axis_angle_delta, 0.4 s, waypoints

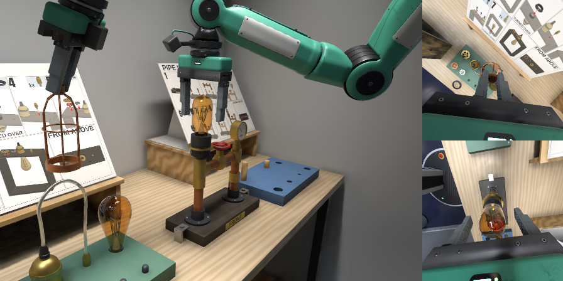R 431 118 292, 0 0 -100, 92 40 0, 84. L 407 407 359, 20 28 -94, 81 -58 0, 17. Base. Camera -176 481 427, 81 -52 -27, -53 -85 5

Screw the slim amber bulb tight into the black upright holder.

right position: 0.5 -1.4 3.3; rotation: -0.07 -1.00 0.03 0.4; gripper: 10.0
left position: 0.0 -0.4 0.2; gripper: 0.0
base: 0.0 0.0 0.0
